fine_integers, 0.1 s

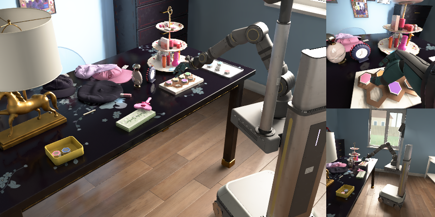R 543 321 74, 14 67 -73, 97 -22 -1, 26, tips 13 13 105, 12 66 105, 6 37 62. Base. Camera -1158 1153 988, 78 -35 -52, -41 -91 0
54257,32133,7422,-19955,-15821,-7831,2551,1301,1308,10458,1245,6553,10529,553,3686,6242,0,0,0

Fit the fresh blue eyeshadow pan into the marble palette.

56079,25609,8178,-20929,-14881,-8224,2551,1301,1275,10458,1242,6539,10529,554,3688,6277,-9,0,-1
